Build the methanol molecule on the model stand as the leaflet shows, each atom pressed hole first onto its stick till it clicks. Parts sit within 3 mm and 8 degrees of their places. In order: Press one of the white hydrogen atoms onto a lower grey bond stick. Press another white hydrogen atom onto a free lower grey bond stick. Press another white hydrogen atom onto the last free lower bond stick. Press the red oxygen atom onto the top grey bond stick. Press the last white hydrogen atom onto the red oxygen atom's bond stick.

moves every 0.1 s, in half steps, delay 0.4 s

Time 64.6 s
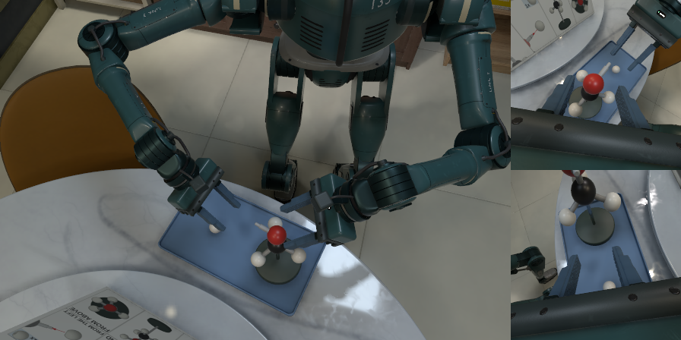C563 R467705329553575460441499419048e404661417 L499682314426567495494500600061e596680351

R473546509498528499500
R483530501498520499500
R491516499
hold
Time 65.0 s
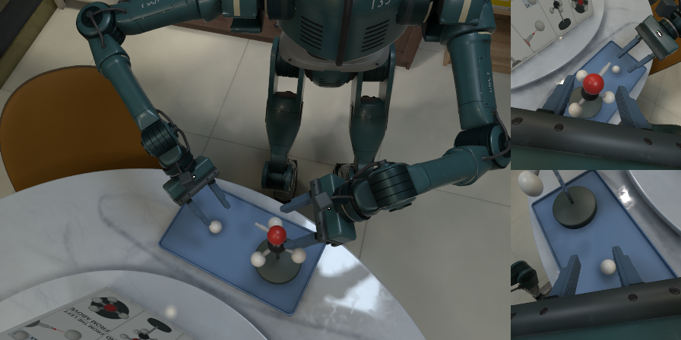C563 R459719335542573447422500438048e402661428 L499682314426567495494500600061e596680351

hold
hold
R500516493500500500496e501498487 L489514498500500500494
R503532488500500500492e504508479 L479528496500500500490
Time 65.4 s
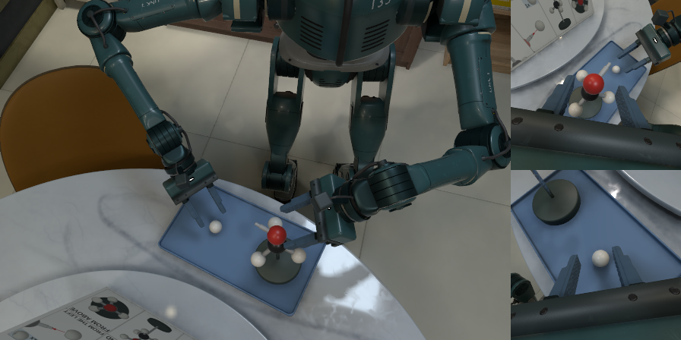C563 R456723335538573443417500445048e401661429 L499682314426567495494500600061e596680351

R504542486 L473538497
R505544489 L478538498
R505534492 L482530498
R503524495 L488522500
L494512501
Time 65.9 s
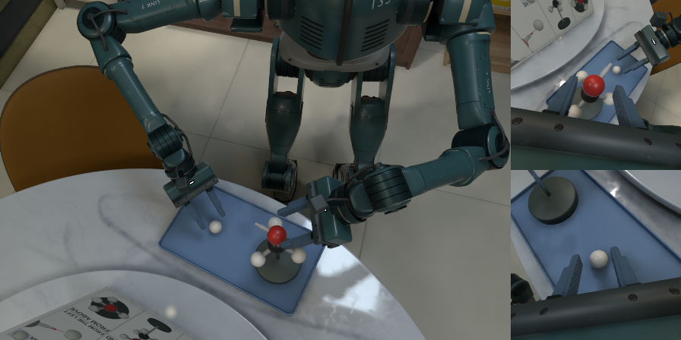C563 R457727333538573443417500445040e402663426 L496686313426567496494500600051e594681352

R500504500
hold
R500500500500500500460 L501498498500500500460
L501498498500500500460
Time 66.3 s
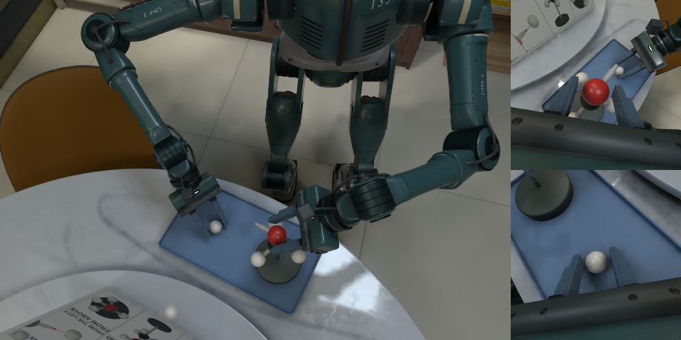C563 R458734331538573443417500445040e403666423 L493692313426567496494500600051e592683353

L500500500500500500460
L500500500500500500460
hold
hold
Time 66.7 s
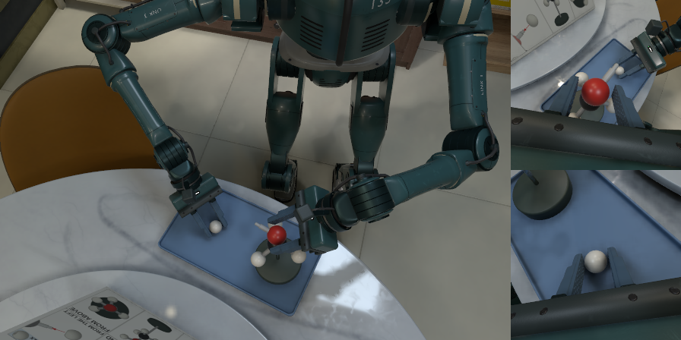C563 R458734331538573443417500445030e403666423 L493692313426567495494500600041e592683353

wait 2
R500488500
R502474504499500497500
R514460526496504488500
R528450549494506477500
R536438554491508470500
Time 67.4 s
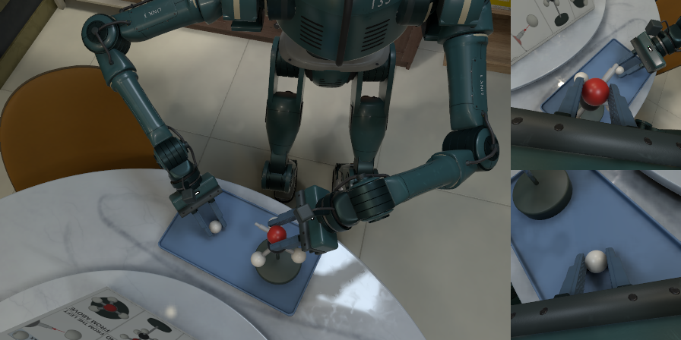C563 R458734331538573443417500445029e403666423 L493692313426567496494500600036e592683353

R540428545490508467500
R540424531491508466500
R535422516492508464500
R532422502490508465500
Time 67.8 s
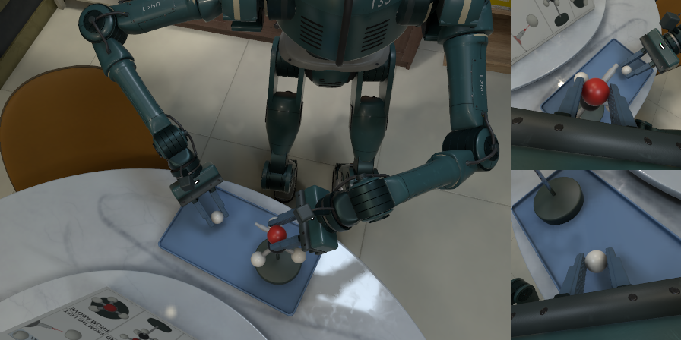C563 R461724338544566439415507447029e401660433 L493692313426567496494500600036e592683353

R530424491490508465500
R527426477490508465500
R523428468490508465500
R519432460488508466500
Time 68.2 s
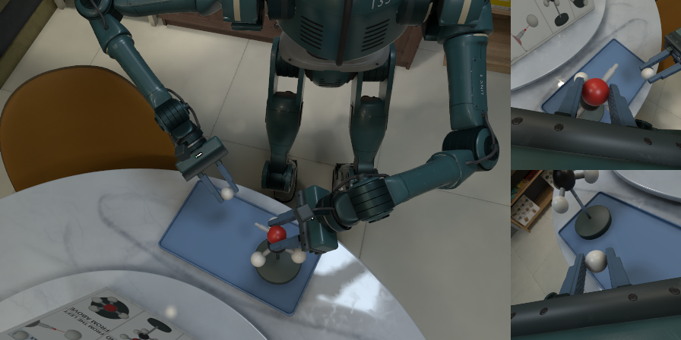C563 R469708344554549432416525452029e400655440 L493692313426567496494500600036e592683353

R516436453488508466500
R512444448490508465500
R508452443491510466500
R505464441491510466500
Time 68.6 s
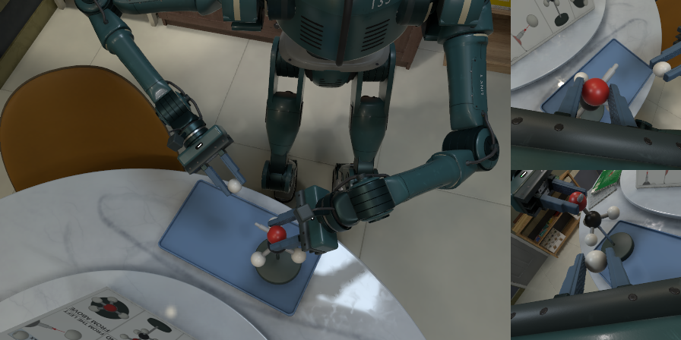C563 R474692339560529425422543454029e400656438 L493692313426567496494500600036e592683353

R500474441488510466500
R497486443488510466500e513532451
R494496446490508467500
R494504458493506474500
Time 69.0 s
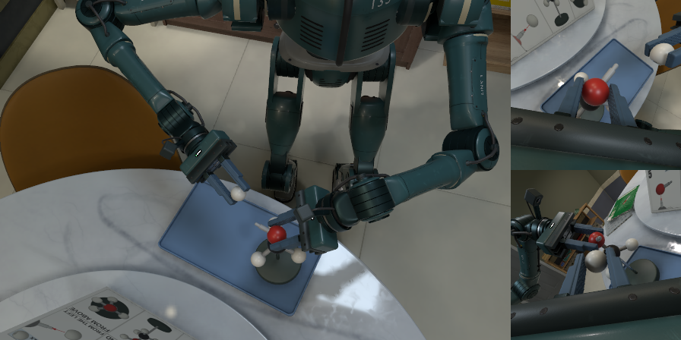C563 R477681328560508420432558455029e401662429 L493692313426567496494500600036e592683353

R496510473496504481500
R496506488
R498504496499502497500
hold
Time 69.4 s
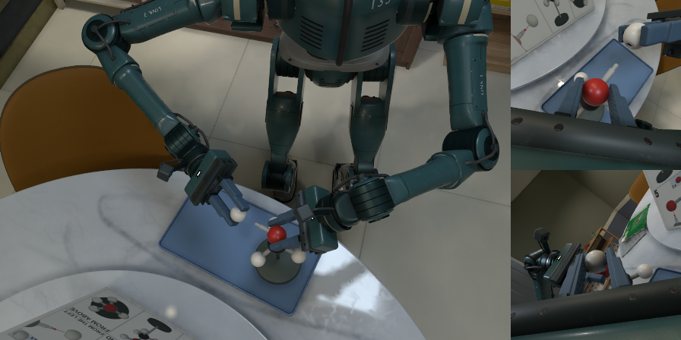C563 R476678316555487417445570453029e404669420 L493692313426567496494500600036e592683352

R502500501
hold
hold
R507506507
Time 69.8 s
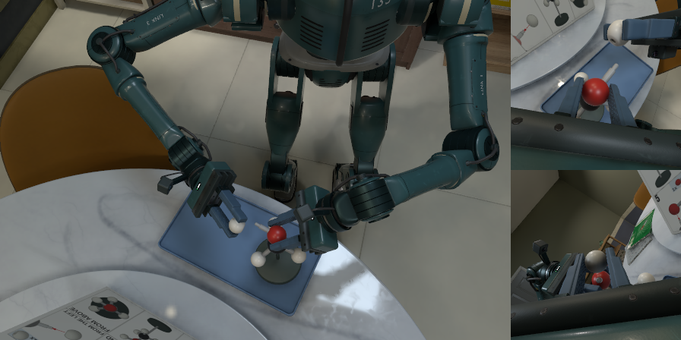C563 R476679313552483416449572453029e405670418 L493692313426567496494500600036e592683353

R514512516
R517514518
R515512514
R515510510
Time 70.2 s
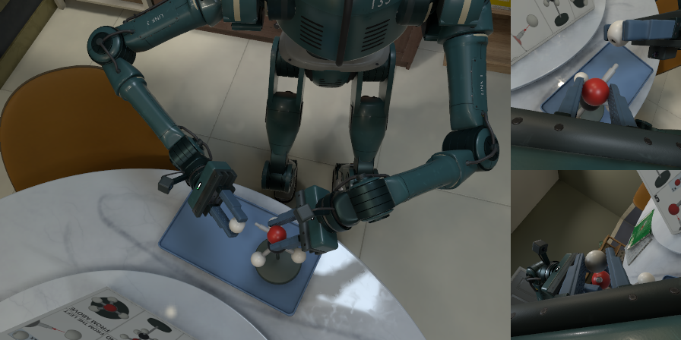C563 R476679313552483416449572453029e405671418 L493692313426567496494500600036e592683352

R511508505
R510506499
R512504496
R514504493
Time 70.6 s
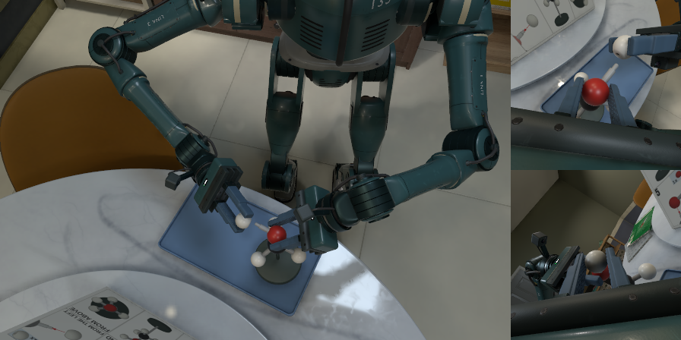C563 R479682317552483416449572454029e406672419 L493692313426567496494500600036e592683352

R513506492
R508504495
hold
R503500499
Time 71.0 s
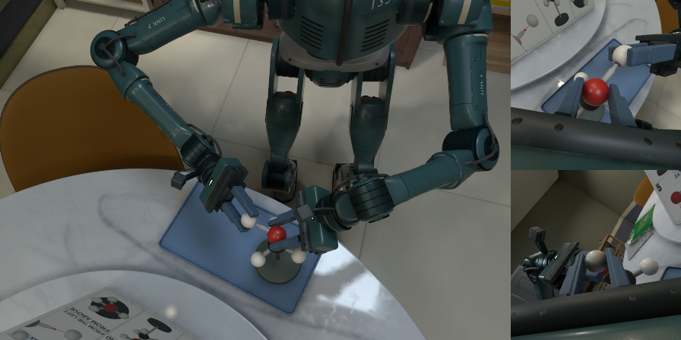C563 R482683317552483416449572454029e406674417 L493692313426567496494500600036e592683352

hold
hold
R508502495 L496500502
R514504493 L493498503
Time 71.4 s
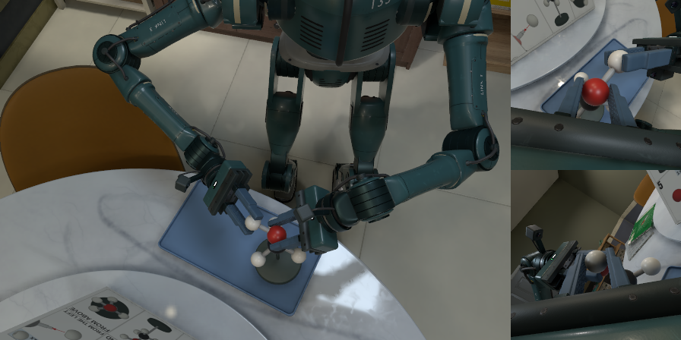C563 R483684316552483416449572454029e407674416 L493692313426567496494500600036e592683352

R520506491 L490496505
R524508489 L486496507
hold
R519508493 L485496509
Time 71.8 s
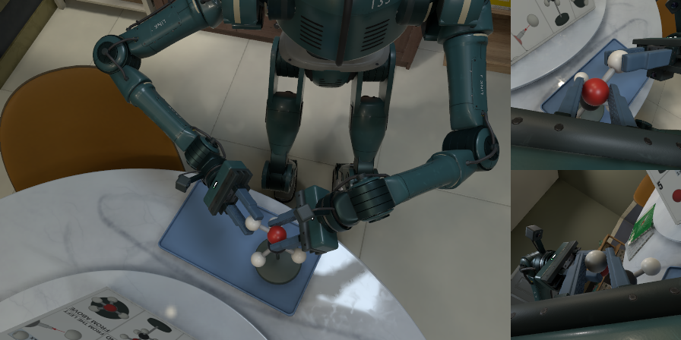C563 R483684315551482416449572453029e407675416 L493692313426567495493500600036e592683352

L485496509
hold
R515506495
R511504498 L488498507
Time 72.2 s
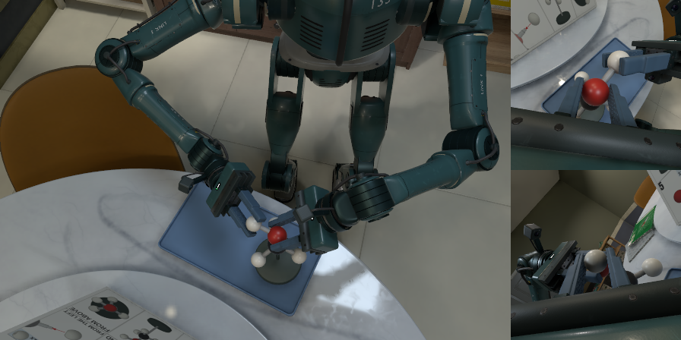C563 R484684315551482416448572453030e408676415 L493692313427568495493500600036e592683352

R506502502 L492498505
R501500503 L496500502
R497498505 L500500500
R495498504
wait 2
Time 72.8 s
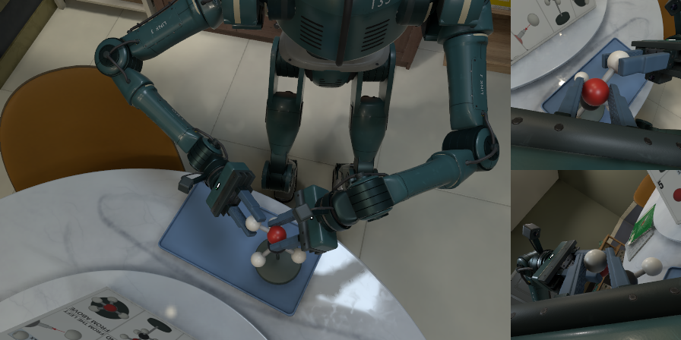C563 R484684315552483416449572454029e408676415 L493692313426567495494500600036e592683352

R495498504498500499519 L501500498500500500520
hold
L500500500
hold
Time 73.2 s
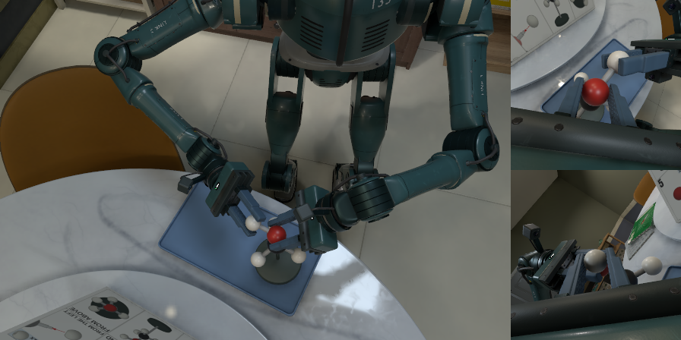C563 R484684315552483416449572454029e407675416 L492692313426567495494501600036e592683352

hold
hold
R499500502 L503498499
R489502517 L516486501
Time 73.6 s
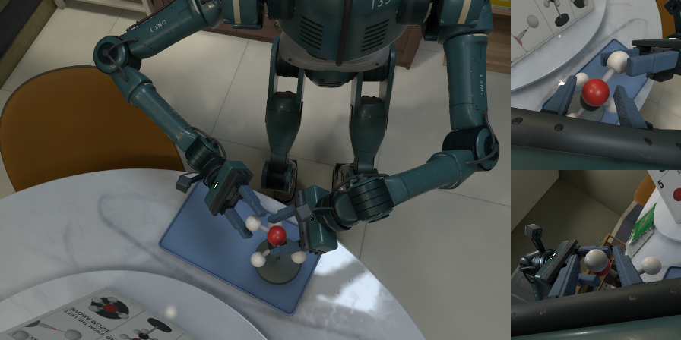C563 R483684316552483416449572453048e407675416 L492692313426567495494501600056e592683352

R477506535 L531472503500498500500
R469506551 L540456504500492500500
R465504558 L541446507503484499500
R462496561 L535436508502478501500
R460490565 L530430512500476500500
R459486564 L525426514500476500500
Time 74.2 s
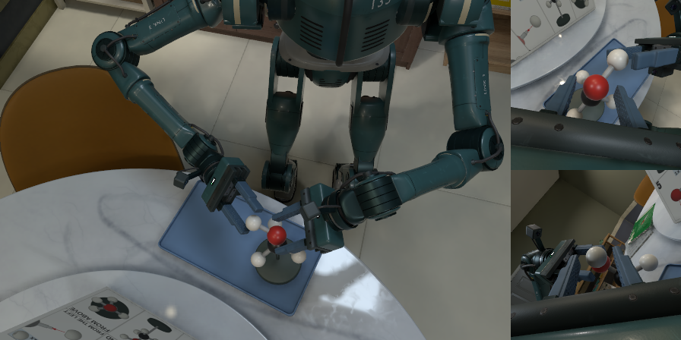C563 R480685321552483416449572453048e405672423 L497687313426567494493501600056e597682352

R460484562 L522426514500476500500
R467486550 L517442511500480500500
R476492537 L512458508500486500500e497480493
R488496518501500498500 L507480504501492498500e495492497
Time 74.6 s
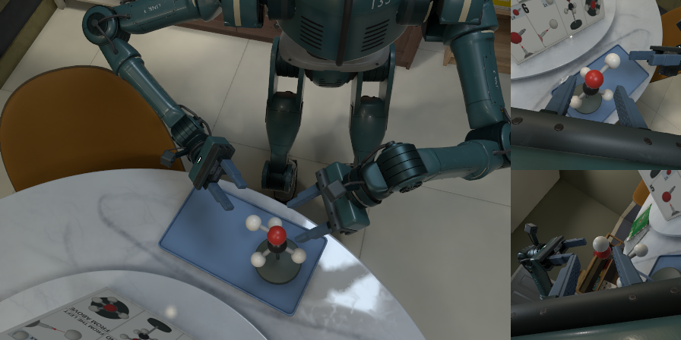C563 R472684334552483416449572453048e401661436 L504673316427567483477500597056e602676350

hold
R500500500500500500500
hold
R500500500
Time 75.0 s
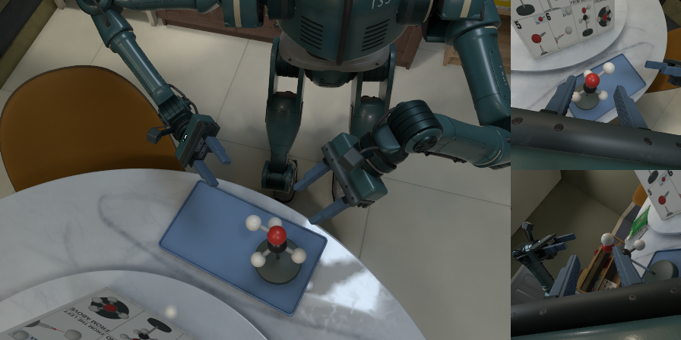C563 R466681344552483416449572453048e401654444 L508662318430567473464500593056e602671349

hold
hold
hold
hold
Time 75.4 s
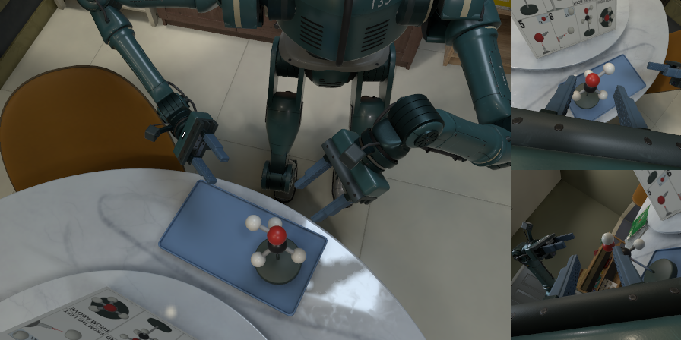C563 R465681344552483416449572453048e401654444 L508662318431567473464500593056e602671349

hold
hold
hold
hold
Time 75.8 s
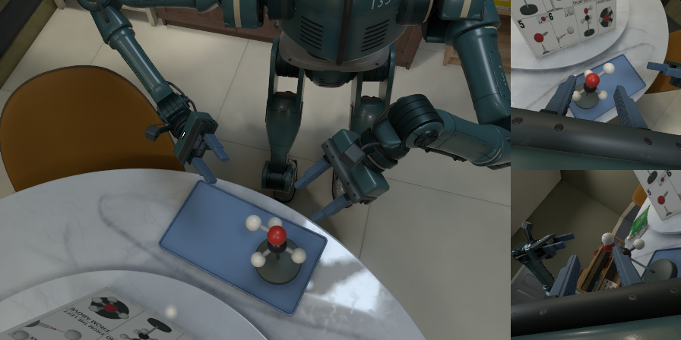C563 R465681344552483416449572453048e401654444 L508662318431567473464500593056e602671349

hold
